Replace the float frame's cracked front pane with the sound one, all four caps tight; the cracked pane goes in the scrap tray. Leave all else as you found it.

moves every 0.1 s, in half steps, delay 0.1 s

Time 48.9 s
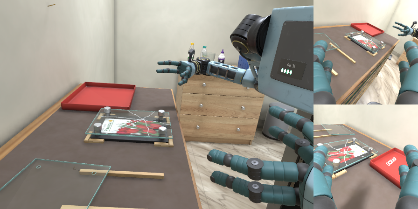C521 R512547474427507432433480571112t519434631i519566631m481566631r481434631e610547461 L530537317445507583579471554112t519566631i519434631m481434631r481566631e625566294

hold
R500490500e496504498
R500476500e491512493
R502466499e489516493
R501464497e490514495
R502474499e492510498
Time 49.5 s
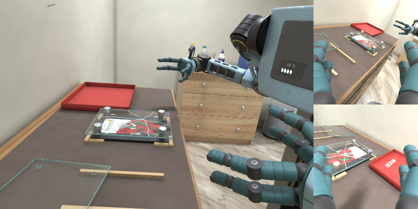C521 R512543474427507432432480571112t519434631i519566631m481566631r481434631e609548460 L530537317445507583579471554112t519566631i519434631m481434631r481566631e625566294

R500484500
hold
hold
hold
R502502499 L502502499
R502512499e499512498 L502512499e500512500
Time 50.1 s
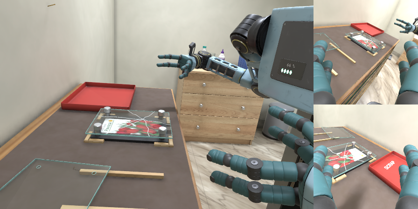C521 R512541474427507432433481571112t519434631i519566631m481566631r481434631e608549460 L530537317445507583579471554112t519566631i519434631m481434631r481566631e625566294

R502528499e500530500 L502528499e500528500
R500546500e500546500 L500546500e500544500
R500556500e499552498 L500556500e501552502
R499556498e499552498 L500556500e501552502
R501546497e500550500 L502546499e499550498
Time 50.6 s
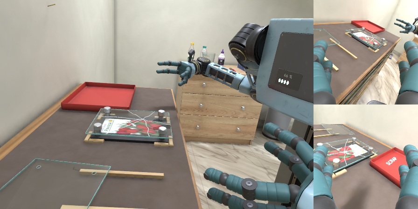C521 R512549474427507432433481571112t519434631i519566631m481566631r481434631e608556460 L530546317445507583579471554112t519566631i519434631m481434631r481566631e625573294

R502528499e501534502 L502528499e498536497
hold
hold
R500500500
hold
hold
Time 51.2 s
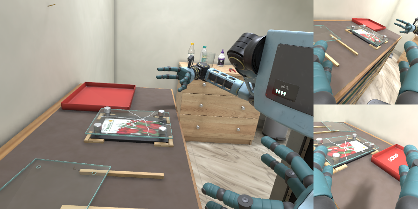C521 R512554474427507432433481571112t519434631i519566631m481566631r481434631e608563460 L530550317445507583579471554112t519566631i519434631m481434631r481566631e625580294

hold
B501496494
B502487481
B503476465
B503465451
B504457439
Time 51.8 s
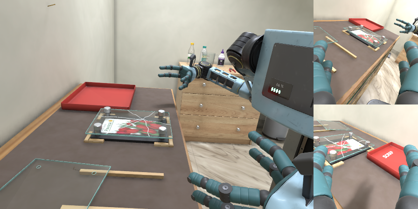C521 R515554482423507437437480575112t519434631i519566631m481566631r481434631e609563464 L524551325450507586582471550112t519566631i519434631m481434631r481566631e617580298

B504453433
B504452431
B504454434
B504459441
B503467452
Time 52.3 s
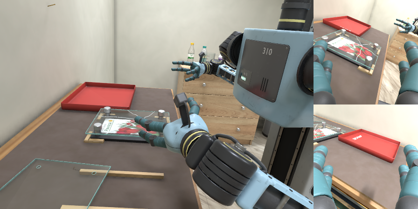C521 R531554525410507457456481588112t519434631i519566631m481566631r481434631e619563484 L502551370472507596591471529112t519566631i519434631m481434631r481566631e586580320

L501500495 B503477467
B502489483
hold
hold
hold
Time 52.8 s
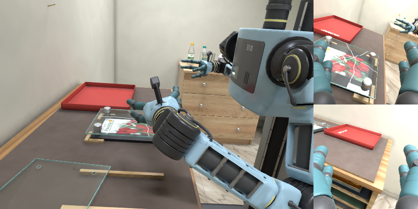C521 R542554542406507467466481592112t519434631i519566631m481566631r481434631e625563491 L496551391483507598594471519112t519566631i519434631m481434631r481566631e575580332

hold
hold
hold
hold
R482504490500500496500t500502500i500498500m500498500r500502500 L498504501495500503500t500498500i500503500m500503500r500497500
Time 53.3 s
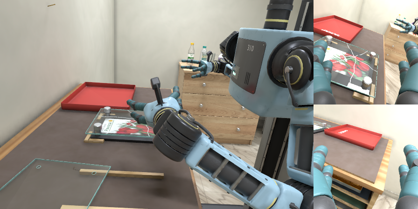C521 R542554541406507467466481592112t519434631i519566631m481566631r481434631e624563491 L496551390483507598594471519112t519566631i519434631m481434631r481566631e575580332

R461508481499500491500t500512500i500488500m500488500r500512500 L494508506489500509500t500488500i500512500m500512500r500488500
R433514470497500483500 L490512511482502513500t500488500i500512500m500512500r500488500
R414520461497502479500t500511500i500489500m500489500r500511500 L488516512475504517500t500489500i500511500m500511500r500489500
R398524454496502474500t500511499i500490499m500490499r500510499 L488520514472504519500t500489500i500511500m500511500r500489500
R390526449498504473500t500511500i500489500m500489500r500511500 L486522515468506521500t500489500i500511500m500511500r500489500
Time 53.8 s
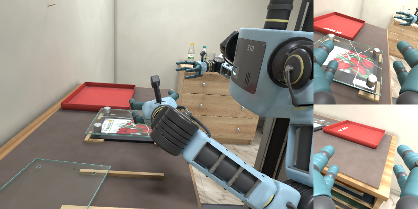C521 R531557537407515466464485592092t519446631i519555632m481555632r481445632e624563493 L495553392483515597596479520092t519554631i519445631m481445631r481555631e572579330

R386526447497504472500t500511500i500489500m500489500r500511500e478502548 L485522518468506521500t500489500i500511500m500511500r500489500
R385526445497504472500t500512500i500488500m500488500r500512500e468504559 L485522518467508522500t500489500i500511500m500511500r500489500
R385524448497506472500t500512500i500489500m500489500r500511500 L485522518468510521500t500489500i500511500m500511500r500489500
R385524448497506472500t500512500i500489500m500489500r500511500 L484522516468510521500t500489500i500511500m500511500r500489500
R385524445497506472500t500511500i500488500m500488500r500512500 L484520516468512521500t500488500i500511500m500511500r500489500
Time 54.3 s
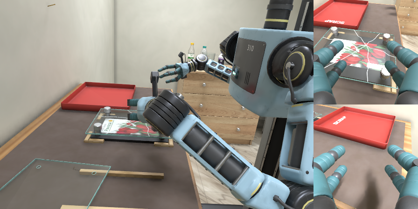C521 R506563525411533468464495593060t519463631i519539631m481539631r481461631e619562505 L492558396484536592599500517061t519538631i519460631m481460631r481540631e564576326

R388524441499506471500t500505500i500490500m500490500r500510500 L487520517467512522500t500495500i500511500m500511500r500489500
R389522436498508469500t500504500i500495500m500495500r500505500 L489520516464514522500t500495500i500505500m500505500r500495500
R393520431498508466500i500498499m500498499r500503499 L491518517462518523500t500498499i500502499m500502499r500498499
R397516422497510464500t500507499i500492498m500492498r500508498 L495516515461520521500t500493498i500507498m500507498r500493498e446478500
R405512415499512463500t500501500i500498500m500498500r500502500 L497514511460524522500t500499500i500502500m500502500r500498500e446476504
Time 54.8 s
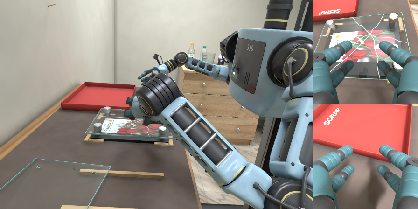C521 R481570512420553470468505595039t519473631i519528631m481528631r481472631e599557528 L488564400485557581598520504039t519527631i519472631m481472631r481528631e554571324

R421506415499512463500 L501510509463524520500
R438502423502514464500e358436539 L504506507465524519500
R448500429502516464500e361490495 L508504505465524516500
R451496415502518461500t500499500e349538451 L512500504461528516500
R451490392501516455500 L514498503456534517500e438452502
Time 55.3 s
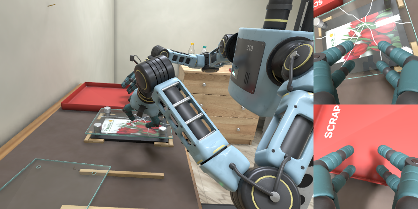C521 R463573494436573477481513597035t519475631i519526631m481526631r481474631e567545539 L488567402489576564592532479036t519526631i519474631m481474631r481526631e544566325

R459482373503518454500 L517496501453538514500e432434492
R469476367504518453500 L520494498453540512500e433420489
R482472366507520454500 L525490495454540509500e436418494
R495470368507522454500 L528488492456540508500e443418502
R505468369508522455500e391454377 L530486491456540505500e446420507
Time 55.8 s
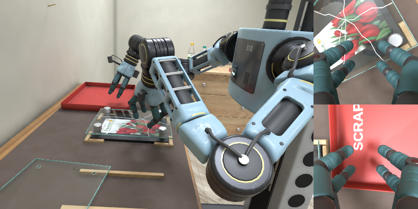C521 R455571468463592486500515599036t519474631i519526631m481526631r481474631e531552517 L492566401494593536578527443036t519526631i519474631m481474631r481526631e529552324

R510468373510522459500e408432390 L530486491459540501500e453422512
R513472385511520463500e426422404 L528486492464536498500e459430517
R512476404509518469500e445424416 L525488495470532497500e469442519
R511480428506514475500e464438436 L520490495477524497500e477456516
R507486454504508484500e478454455 L514492496485516498500e486468511
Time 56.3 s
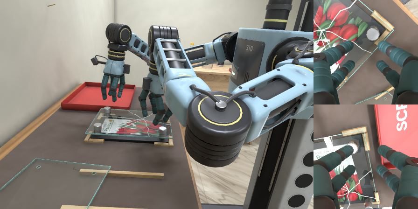C521 R458565441493600498520503598036t519474631i519526631m481526631r481474631e512539492 L498564399498600507557507418036t519526631i519474631m481474631r481526631e519535327

R504492476e488474477 L509496499492508498500
R504496491499502498500
hold
hold
hold
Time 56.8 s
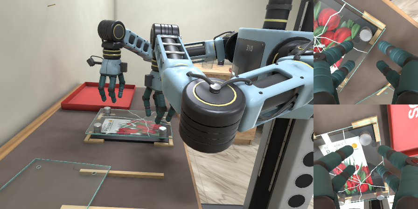C521 R459563435500600500524500597036t519474631i519526631m481526631r481474631e509533487 L500563398500600500551500414036t519526631i519474631m481474631r481526631e517531328

hold
L502498499
L503498501
R503498501
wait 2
R500518500500510500500i500499500m500499500 L503518501500508500500i500501500m500501500r500499500e501494495
R499536498500520500500 L504538502500516500500e503488489
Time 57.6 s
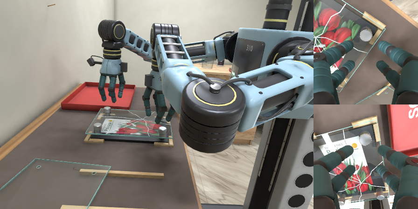C521 R459563435500600500524500597036t519474631i519526631m481526631r481474631e509533487 L500563399500600500551500414036t519526631i519474631m481474631r481526631e517531328

R498548497500522500500 L501548502498518501500e503486486
R501546497500518500500 L501546502500514500500e502486492
R502540499 L503540501
R503534501 L503534501
R503520501 L503520501
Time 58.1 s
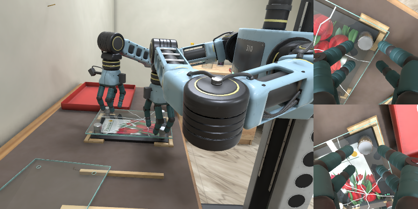C521 R458573434500600500536500593035t519474631i519525631m481525631r481474631e510537487 L500573399500600500542500409035t519526631i519474631m481474631r481526631e518529326

Rt500506500i500494500m500494500r500507500 Lt500494500i500507500m500507500r500493500
Rt500503499i500497499m500497499r500503499 Lt500498499i500503499m500503499r500497499
Rt500506499i500491498m500491498r500509498 Lt500493498i500510497m500510497r500490497
Rt500505500i500495500m500495500r500506500 Lt500495500i500506500m500506500r500494500
Rr500504500 Lt500496501i500504501m500504501r500496501
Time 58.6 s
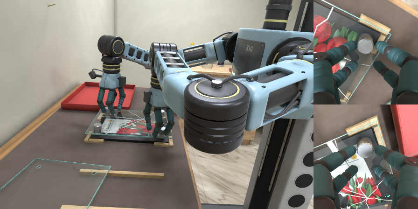C521 R458575434500600500536500593025t519479630i519520630m481520630r481480630e511539487 L500575399500600500542500409024t519521630i519480630m481481630r481519630e518530325

Rt500499501i500502501m500497501r500503501 Lt500497501i500498501m500502501r500498501
R502500499t500502499i500498499m500498499r500502499 Lt500499500i500503499m500502500r500498500
Rt500507498i500489497m500491497r500509497 Lt500494497i500512495m500509496r500491496
Rt500512495i500482493m500485493r500515493 Lt500490495i500520492m500516493r500484493
Rt500512495i500480492m500484493r500516493 Lt500488495i500520492m500516493r500484493
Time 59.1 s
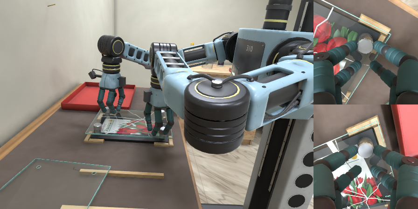C521 R458575434500600500536500593020t519481631i519518631m481513630r481487629e511539487 L500575399500600500542500409020t519518631i519481631m481487630r481513630e518530325

Rt500513496i500480492m500488495r500513495 Lt500488496i500520492m500512495r500488495
Rr500508497
Rt500512496 L502498499500498500500m500507497r500493497
R502498503500492500500 L502500499500490500500
R503498505500478500500 L503500498500478500500
R503498510500452500500 L506498494500452500500
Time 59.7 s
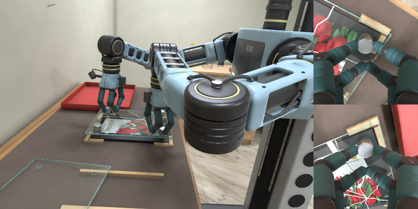C521 R458575434500600500534500594019t519482631i519518631m481506627r481494627e511539487 L500575399500600500545500411019t519517630i519482630m481494627r481506627e518530325

R503498512500426500500 L508498490500426500500
R501498518500396500500 L514498489498396501500
R499498522500374500500e499480522 L519500489498374501500
R495498522500362500500 L523500491500362500500
R489498521500358500500 L525500495500358500500
